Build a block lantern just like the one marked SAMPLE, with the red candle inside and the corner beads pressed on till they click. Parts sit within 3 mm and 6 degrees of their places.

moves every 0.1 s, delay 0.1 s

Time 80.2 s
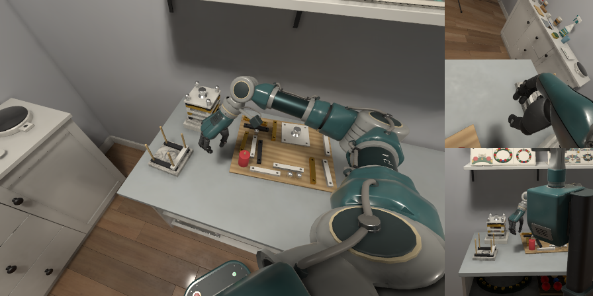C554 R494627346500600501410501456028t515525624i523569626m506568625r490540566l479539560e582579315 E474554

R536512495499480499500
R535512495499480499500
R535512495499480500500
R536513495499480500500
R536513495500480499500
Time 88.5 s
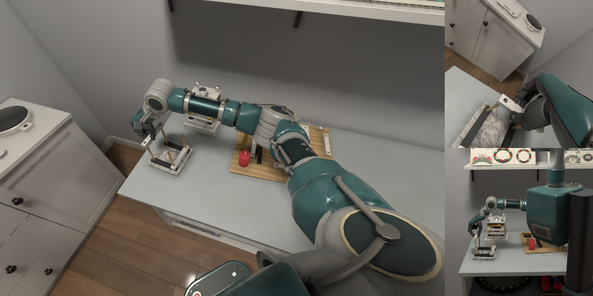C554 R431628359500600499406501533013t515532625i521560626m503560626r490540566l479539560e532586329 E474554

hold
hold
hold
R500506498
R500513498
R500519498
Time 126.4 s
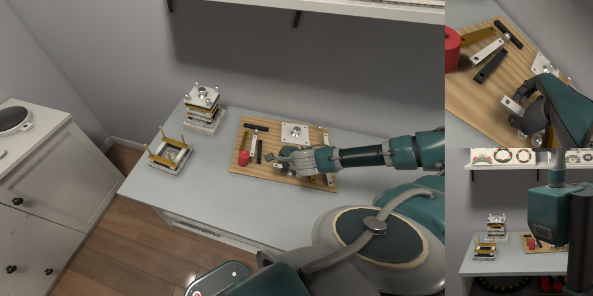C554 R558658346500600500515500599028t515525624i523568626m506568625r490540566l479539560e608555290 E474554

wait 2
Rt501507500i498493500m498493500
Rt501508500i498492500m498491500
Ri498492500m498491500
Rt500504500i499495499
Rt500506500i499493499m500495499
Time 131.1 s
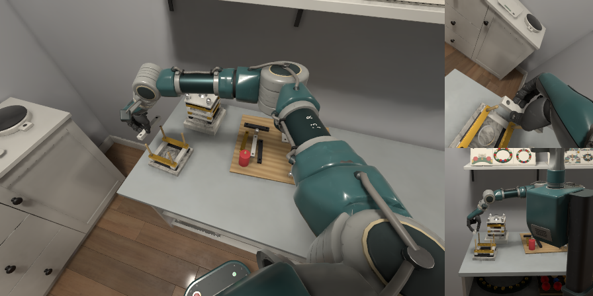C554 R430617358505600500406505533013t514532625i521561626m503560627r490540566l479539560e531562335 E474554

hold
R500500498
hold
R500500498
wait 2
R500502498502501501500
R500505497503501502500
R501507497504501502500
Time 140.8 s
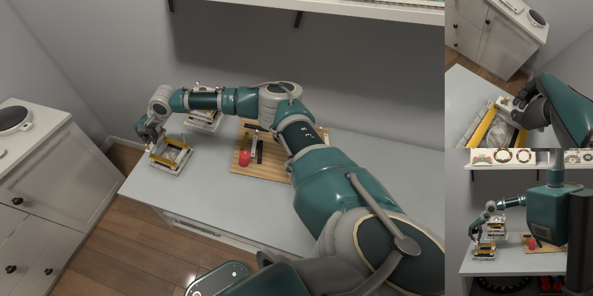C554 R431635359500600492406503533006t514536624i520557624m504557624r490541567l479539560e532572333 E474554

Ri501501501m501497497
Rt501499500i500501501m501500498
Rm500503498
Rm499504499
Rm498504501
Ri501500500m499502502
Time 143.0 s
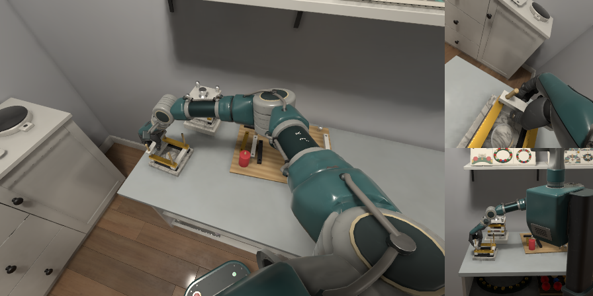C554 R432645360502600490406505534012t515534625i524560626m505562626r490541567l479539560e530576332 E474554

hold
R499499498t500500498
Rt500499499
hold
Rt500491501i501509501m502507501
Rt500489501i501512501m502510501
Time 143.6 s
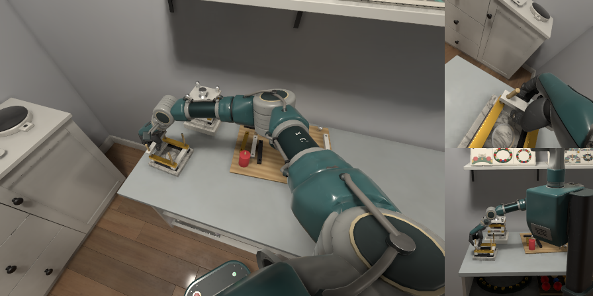C554 R432645360501600490406505534009t515534623i523557624m504560624r490541567l479539560e529577332 E474554

Rt500491501
hold
hold
hold
R500498499502500500500
R499494499505499499500
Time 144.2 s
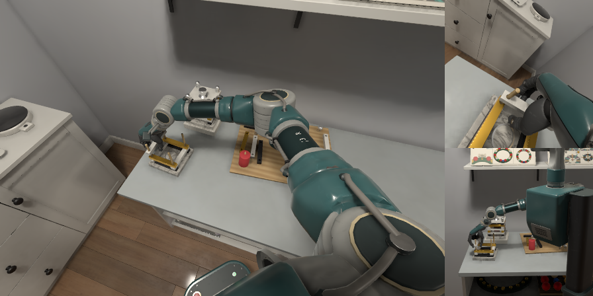C554 R432645360501600490406505534030t515524625i524569625m506569625r490541567l479539560e529577332 E474554

R499492499508499499500
R500491499509499499500
R500492499509499499500
R500491500508499499500
R499494499506499499500
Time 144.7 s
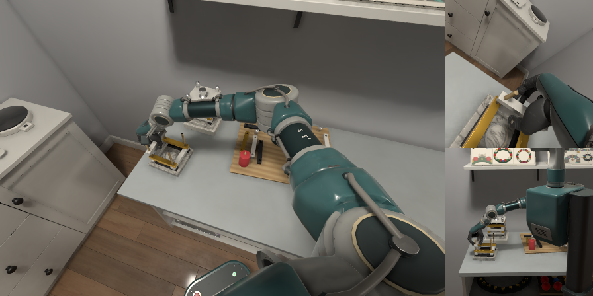C554 R432641360503600503406502533030t515524625i524569625m506570625r490541567l479539560e531574333 E474554

hold
hold
hold
Rt501510500i497493500m498491501
hold
Ri498493500m499491500
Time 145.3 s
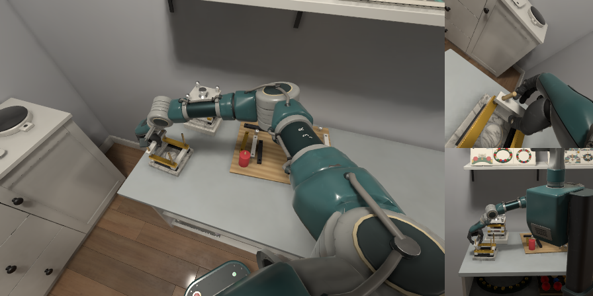C554 R431640361504600508405501533027t515526625i523568625m505568625r490541567l479539560e531573333 E474554

R500499499501500500500t501507499i499494500m500495499
Rt501510498i500496500
Rt501513497i500496500m500496499
Rt501516496i500494499m499495499
Rt502518494i499492498m499494498
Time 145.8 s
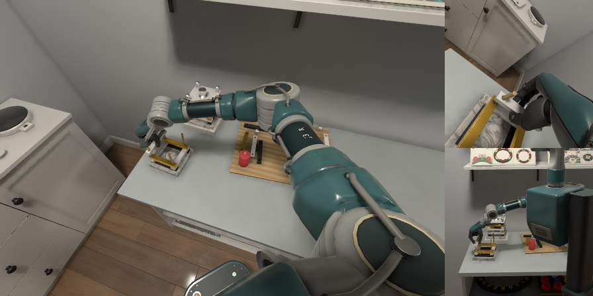C554 R432640361504600509405501533014t516531625i521561626m504560626r490541567l479539560e531573333 E474554

Rt501518494i499489497m500493498
Ri499488496m501492497
R499500499t501519493m502491496
hold
hold
R500498499498500501500
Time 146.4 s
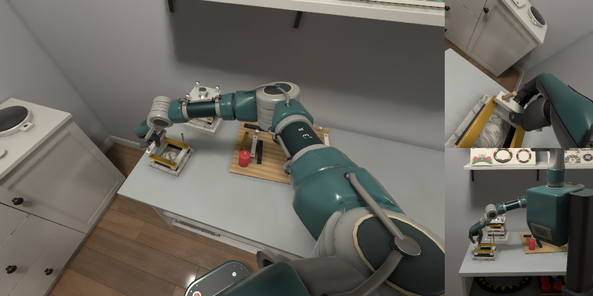C554 R432640361504600509405501533013t516531625i521559626m505558626r490541567l479539560e531573333 E474554

R500497500496500502500
R500496500495500502500
R500495500495500502500
hold
R499495499499500501500
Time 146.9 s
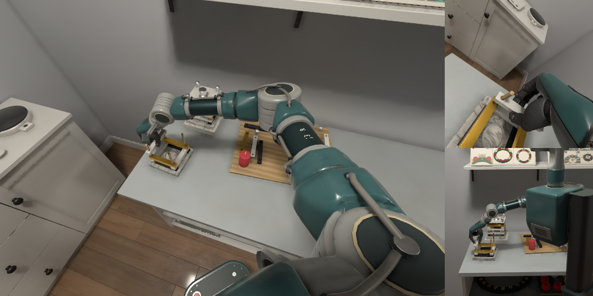C554 R432640361501600502405500532013t516531625i521559626m505558626r490541567l479539560e532573333 E474554

R499495498
hold
hold
R499499498t498503500i500499500m499500500
R499501498t499501500m499500500
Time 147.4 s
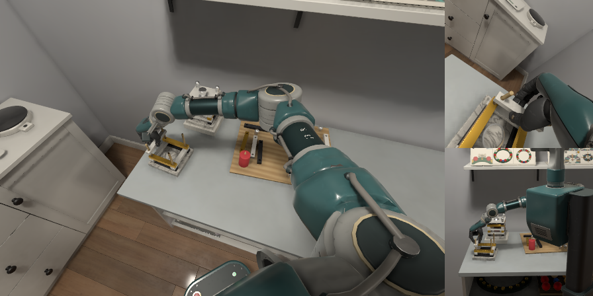C554 R432639361500600501405500532013t516531625i521559626m505558626r490541567l479539560e532573333 E474554

R500501498t500499500i500500499m500501500
Ri500501500
Rt501499500i500502500m501502500
R500500498t501498500i499502500m500502500
R500493498t500495499i499506499m500506499
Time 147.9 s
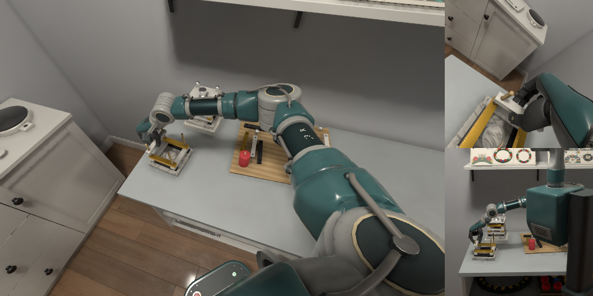C554 R432640361500600501405500532018t516529625i521562626m505561626r490541567l479539560e532574333 E474554

R500484500499500500500t499491499i501511499m500511499e500490503
R499483508t499494499i502509499m501510499
R498487515i503505500
R496493520m501502500
R496497522
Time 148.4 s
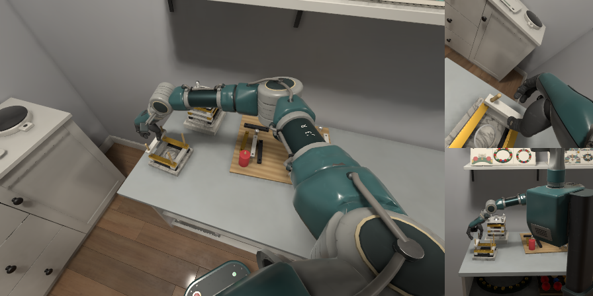C554 R431633365500600500405500532036t515521624i523572625m505572625r490541567l479539560e531570334 E474554

R497502519
R498504514t500501500
R499505506
R500505501
R499504498
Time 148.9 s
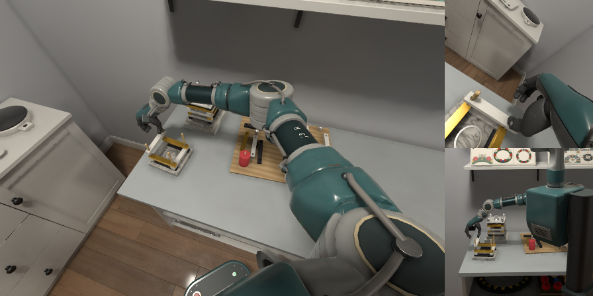C554 R430635373500600500405500532035t515522624i523572626m506572625r490541567l479539560e526572333 E474554

R499504499
R500506499
R500507499
R500503498
R500502497
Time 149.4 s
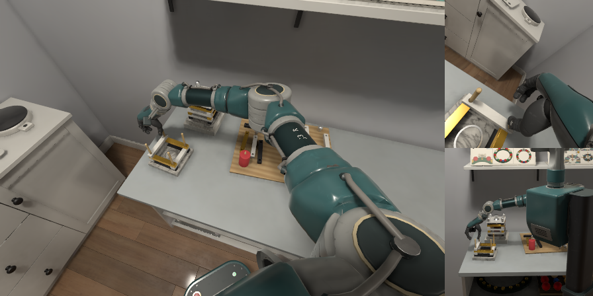C554 R430637373500600500405500532035t515522624i523572626m506572625r490541567l479539560e526573332 E474554

hold
hold
hold
R499487499i500499500m500499500
R499475499t501510498i500495499m500496499r500500498l500500499
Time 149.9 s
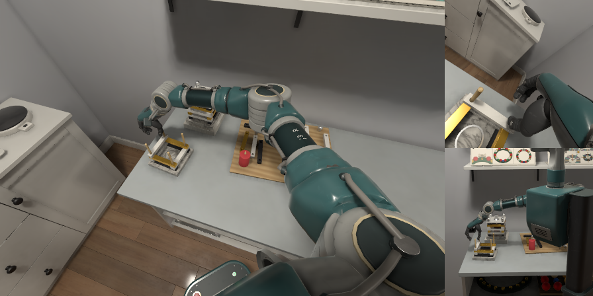C554 R430638373500600500405500532035t515522624i523572626m506572625r490541567l479539560e526574332 E474554

R499468499t500502500i500497500m500498500r500500499e502483504
R500473498t500506499i500496499m500497499
R500483499t501517495i499490497m500491497r500500498l500501498
Rt500501500i500499500m500499500r500500501l500500501
Rt501510498i500495499m500495499r500500499l500500499
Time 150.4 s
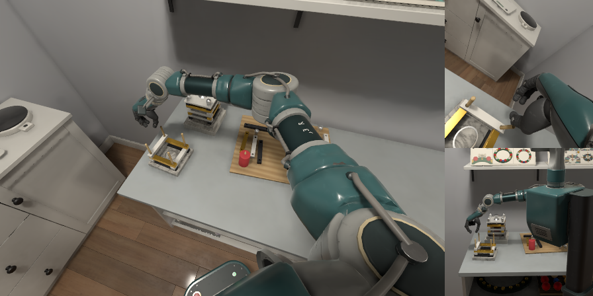C554 R430626373500600500405500532014t516535621i523563623m506565623r491541565l479539558e527567334 E474554

Rt499489503i501506502m501504502r500500502l500500501
hold
Re498511498
R499499498m500502501e498523495
Re497528493
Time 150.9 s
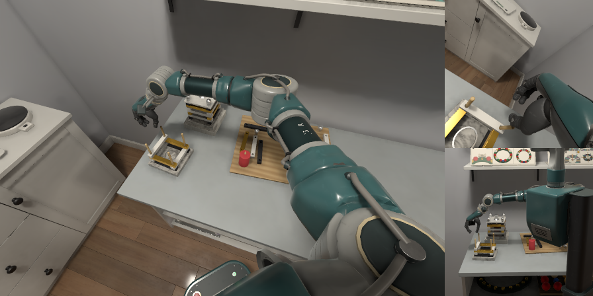C554 R430626373500600500405500532026t515527624i524568625m507568625r491541566l478539559e527569334 E474554

Re496529491
R500500498e494529490
Re492529489
R499500497e489528488
Re487526487
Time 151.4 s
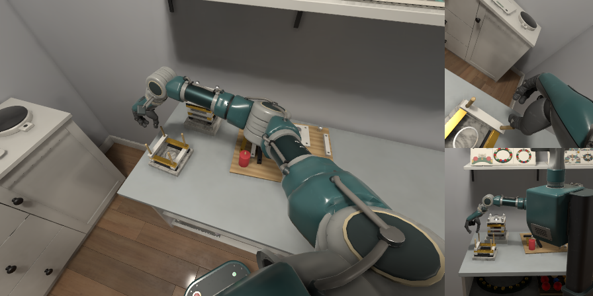C554 R430626373500600500405500532027t515526624i524568625m507568625r491541566l478539559e526583329 E474554

Re486524486
Re484523485
R499500498e482522485
Re480520484
R499499498e479517484
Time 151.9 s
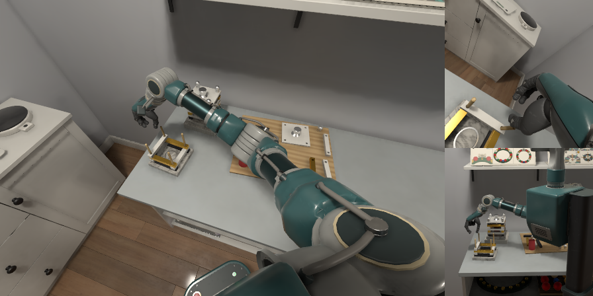C554 R430626373500600500405499532028t515526624i524568625m507568625r491541566l478539559e519596322 E474554

R499499498500500499500e477515482
Re476513482
Re477510483
hold
R500499498
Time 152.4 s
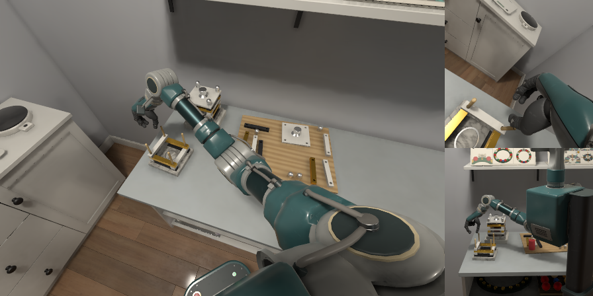C554 R430626373500600500405500532028t515526624i524568625m507568625r491541566l478539559e509604313 E474554

hold
hold
hold
R506488498e507497506
R515480496e521495512
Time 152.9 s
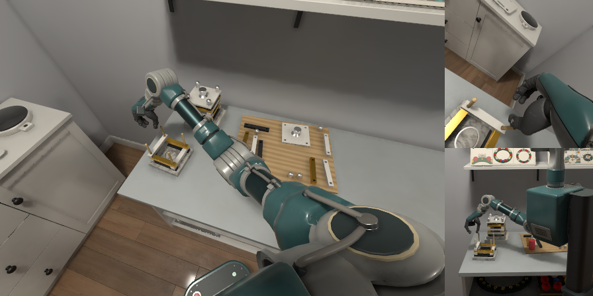C554 R430626373500600500405500532028t515526624i524568625m507568625r491541566l478539559e508605312 E474554

R532484493500499501500e542498515
R547497489499498500500e555505508
R555505487499498500500e555512499
R555506486499497500500
R554506486499497500500
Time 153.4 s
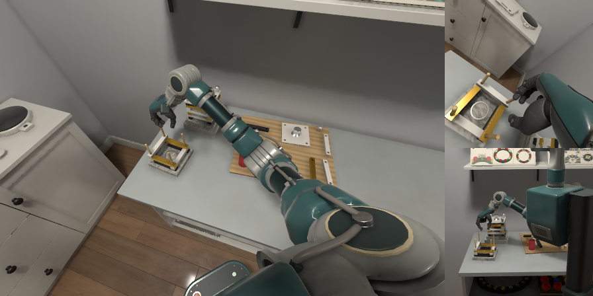C554 R450622369500600501404500530028t515526624i524568625m507568625r491541566l478539559e528607316 E474554

R554506486499497500500
R555506487
R555506487499498500500
R555506487499497500500
R555507487500497500500
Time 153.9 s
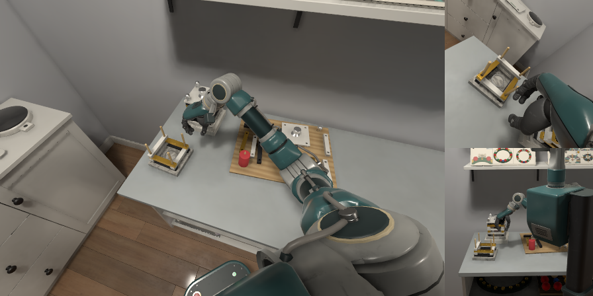C554 R478625362500600500403499525028t515526624i524568625m507568625r491541566l478539559e553612308 E474554

R555507487500498499500
R555506487499498499500e542497475
R554506487499497500500
R554507487
R555508487500498499500
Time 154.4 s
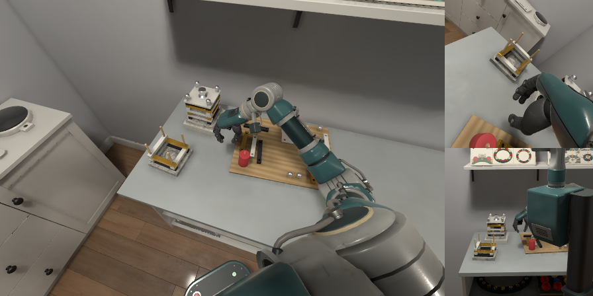C554 R506629356499600500402499520028t515526624i524568625m507568625r491541566l478539559e576611296 E474554

R555508486500498499500
R555508486499497499500e528492469
R554508486499497500500
R554509487
R555510486500498499500
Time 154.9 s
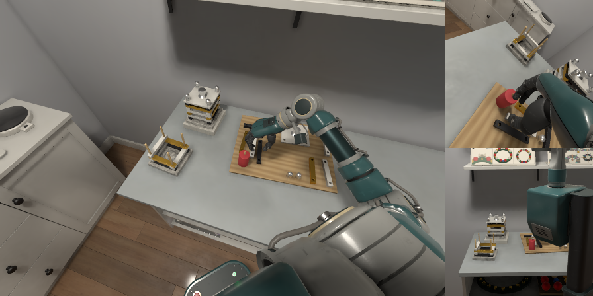C554 R534633350499600500401499516028t515526624i524568625m507568625r491541566l478539559e592606280 E474554

R554509486500497499500
R554509486
R554510486499498499500
R554510486499497499500
R554510486499497499500
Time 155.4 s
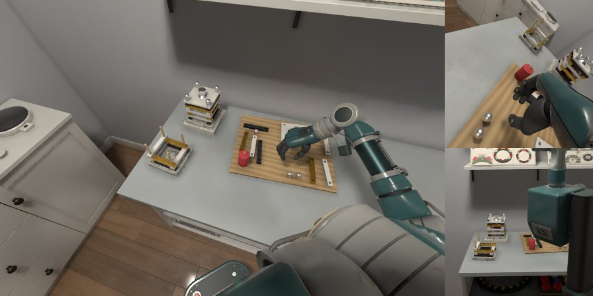C554 R562638343500600501401499512028t515526624i524568625m507568625r491541566l478539559e599603265 E474554

R554510486499498499500
R553510486499498499500
R553510486500497499500
R553511486500497499500
R549512486499498499500
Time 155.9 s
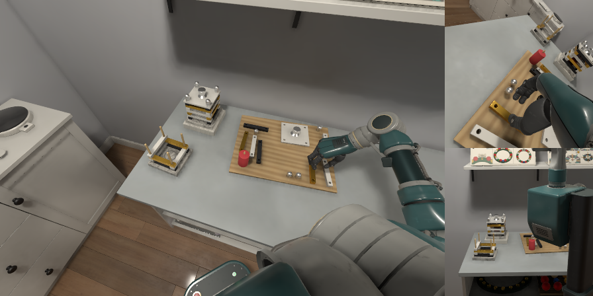C554 R590643337500600501400500507028t515526624i524568625m507568625r491541566l478539559e602600258 E474554

R535517490499498499500
R519522494
R506516498
hold
R499500499
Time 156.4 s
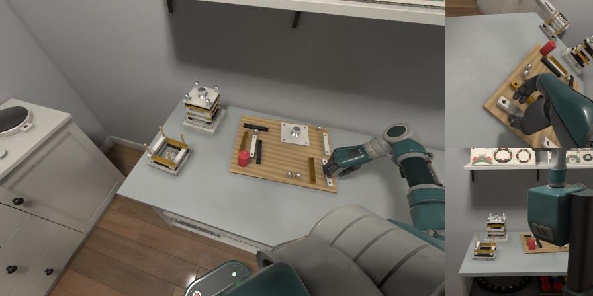C554 R603651334500600500400500505028t515526624i524568625m507568625r491541566l478539559e603599259 E474554

R499499499500500500500
R499501500
R495508503
R491515505500499500500
R492518504
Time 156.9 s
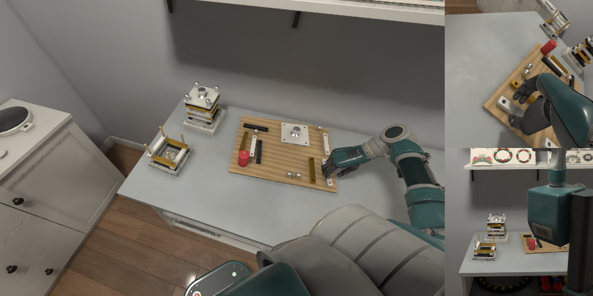C554 R602653335500600500400500505028t515526624i524568625m507568625r491541566l478539559e603599259 E474554

R496516501
R498510499
hold
hold
hold
hold
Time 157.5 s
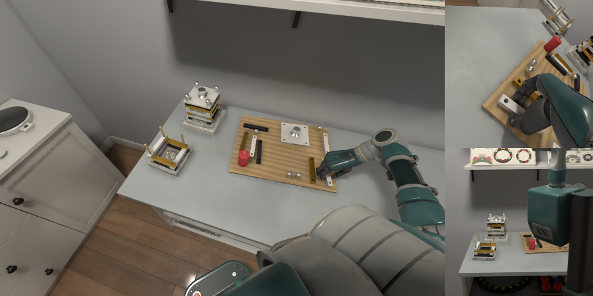C554 R600659336500600500400500504028t515526624i524568625m507568625r491541566l478539559e601601261 E474554

hold
hold
R499499500
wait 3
Rt501508500i497493500m497491500
hold
Ri498493500m498491499
Ri500494500m500496500
R499500499t500505500i500492499m501495499
Rt500508500i500491499m501494499
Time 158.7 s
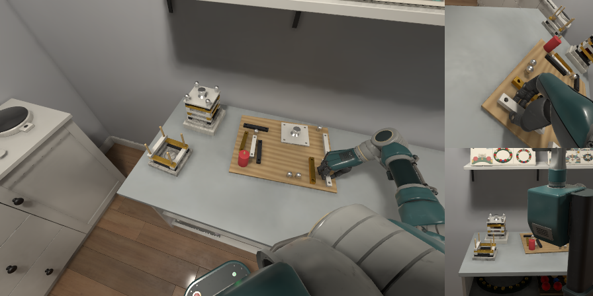C554 R600659336500600500400500504015t516531625i521562626m504560626r491541566l478539559e601601261 E474554

R499500499t500512499i499489498m501493498
Rt500515496i499488496m500493497
Rt501518494i499490496
Rt500516495i499495498m499494496
hold
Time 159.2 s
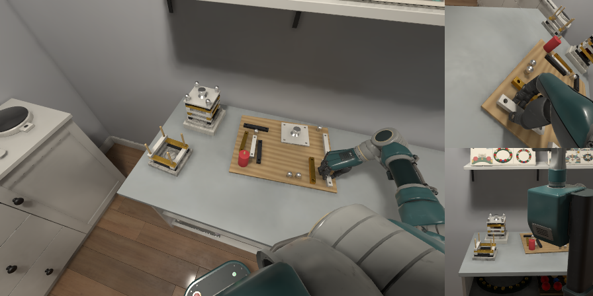C554 R600659336500600500400500504013t515530626i521559626m504558626r491541566l478539559e601601261 E474554

hold
R497486500
R492472501
R478465503501501500500
R463468503500502500500
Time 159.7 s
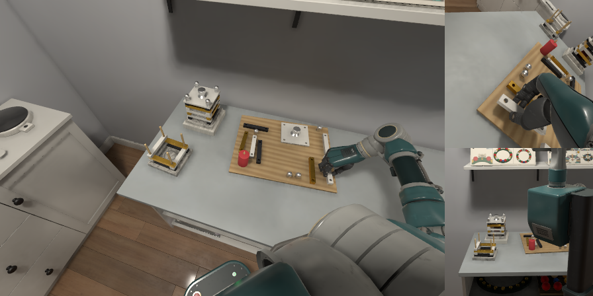C554 R598652336500600500400500504013t515531626i520560627m503558625r491541566l478539559e602600260 E474554

R452474505500503500500
R447481506500503500500
R445485506500503501500
R445486506500503501500
R445486505500503501500
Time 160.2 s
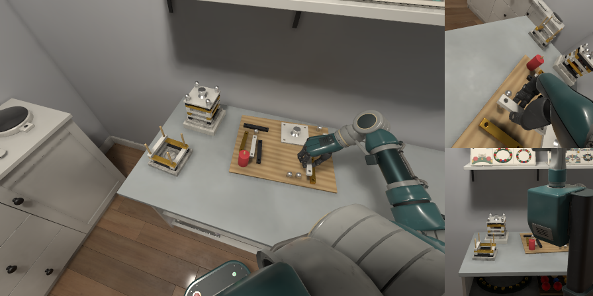C554 R573640339500600500400500509013t515531626i520560627m503558625r491541566l478539559e601603259 E474554

R445486505501503501500
R445486505501503500500
R444486505500503500500
R444486506500503501500
R445487505501503501500
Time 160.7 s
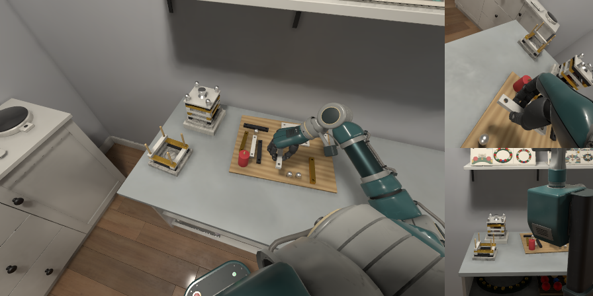C554 R545634341501600499401501514013t515531626i520560627m503558625r491541566l478539559e597606266 E474554

R445487505501503501500
R444487505
R444487505500502501500
R444488505500503500500
R443488504500503500500
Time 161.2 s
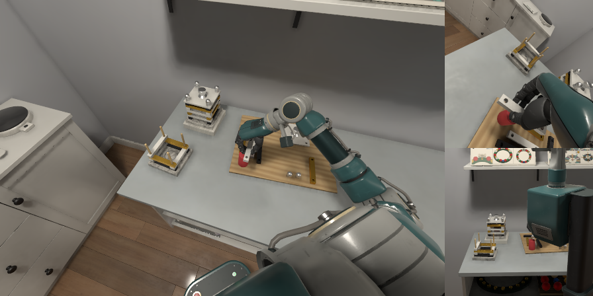C554 R518628344500600499402501519013t515531626i520560627m503558625r491541566l478539559e591607281 E474554

R443489504500503501500
R444489504500503501500
R444489504500503500500
R444489504501503500500
R444489504
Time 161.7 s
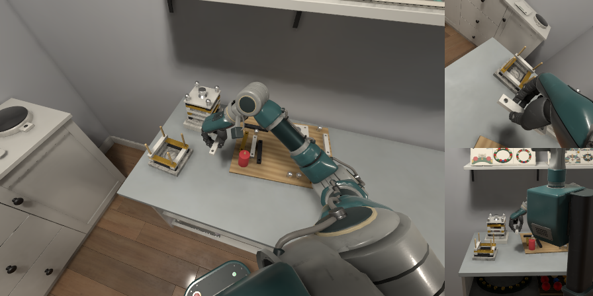C554 R489622347501600498403501525013t515531626i520560627m503558625r491541566l478539559e572611298 E474554

R445490503500502500500
R444490503500503500500
R445490503500503500500
R448491503501503501500
R460499502501502501500
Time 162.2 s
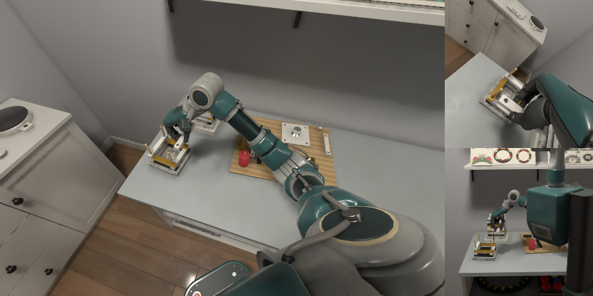C554 R462617349501600498404502529013t515531626i520560627m503558625r491541566l478539559e548611310 E474554

R473506501
R488507500500501500500
hold
hold
hold
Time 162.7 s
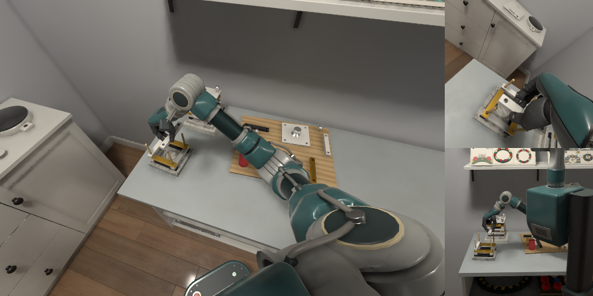C554 R452619350501600498405501531013t515531626i520560627m503558625r491541566l478539559e537611312 E474554

R501508499499499501500
R503516499497498501500
R504520499497498501500
R502517498498499501500
R500512498
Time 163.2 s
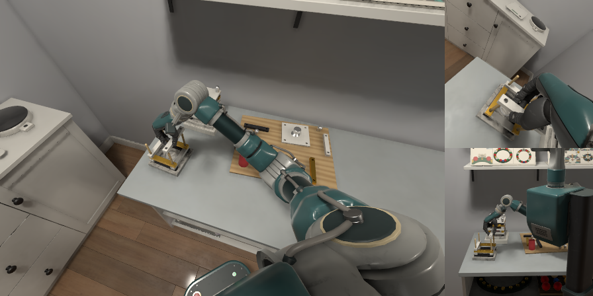C554 R453625350499600495404501529013t515531626i520560627m503558625r491541566l478539559e539613310 E474554

R499508498e498505496
R499506499
R500505499
R500503499
hold
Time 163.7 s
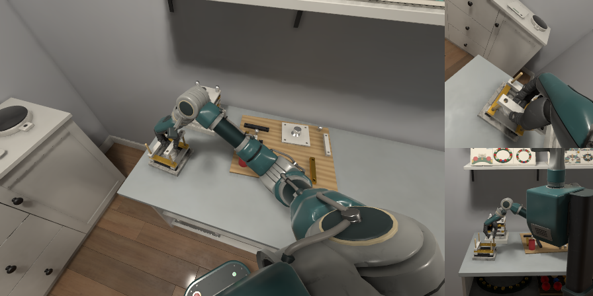C554 R453629350499600494404501529013t515531626i520560627m503558625r491541566l478539559e540615308 E474554

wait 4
R500499498
hold
hold
hold
R500506498
R500512498
R500517498
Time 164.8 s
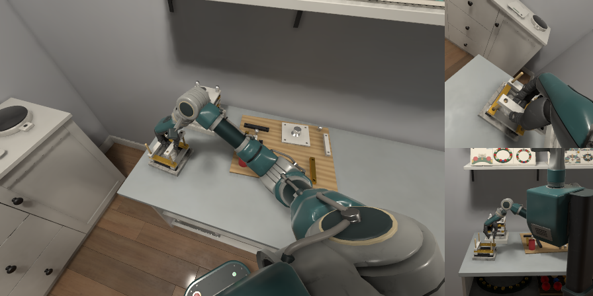C554 R453630350499600494404501529013t515531626i520560627m503558625r491541566l478539559e540615308 E474554

R500518498
R500518498
R500518498
R500518498
R499518498
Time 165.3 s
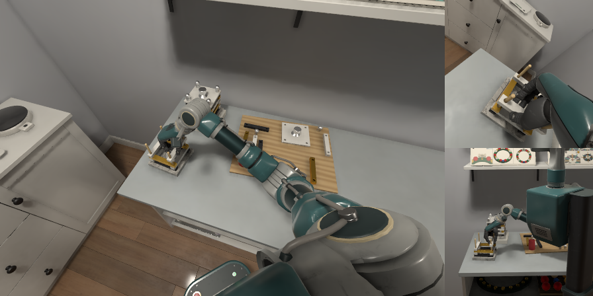C554 R453639350499600494404501529013t515531625i520560627m503559625r491541566l478539559e541618304 E474554

R500516498500500499500
R500512498t499505498i501497498m502499500
R500506498t500507497i502498499m503499501
Rt500509495i502497498m503498500
Rt500511494i501493497m502496499
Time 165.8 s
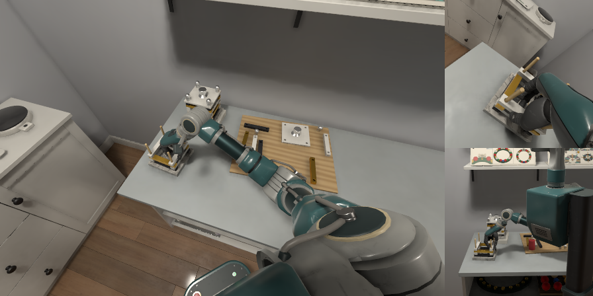C554 R453646350500600494404501529014t515531625i521561626m505560626r491541566l478539559e542619303 E474554

Rt501513495i499490496m500494498
Rt500510497i498491497m499495498
Rt500503500i499498500m499499500
Rt500500501i500501500m500501500
Rt500499500i501502500m501502500
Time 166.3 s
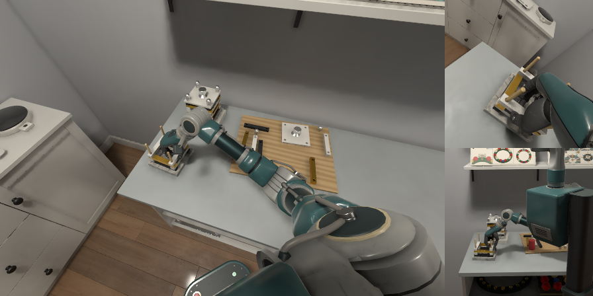C554 R453646350500600494404501529014t514532623i522561626m505560626r491541566l478539559e542619302 E474554

Rt500498500i501503500m500503500
Rt500498500i500503500m500503500
R500497499t501494500i500506500m500507500
R499484500t501496500m500506499
R499469500i501503500
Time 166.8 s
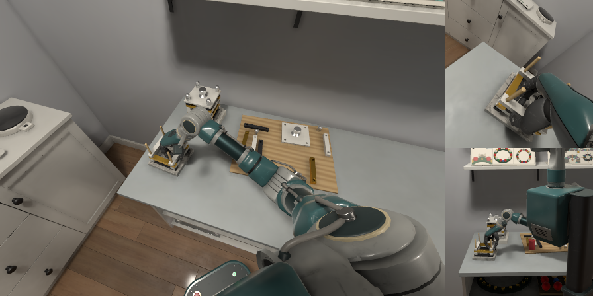C554 R453646350500600494404502529025t515527624i523567626m506566626r491541566l478539559e542619302 E474554

R499454500i501500500m500501499
R502449500500501500500t500500501
R512456502500507500500
R524470504500513500500
R533486505500518499500
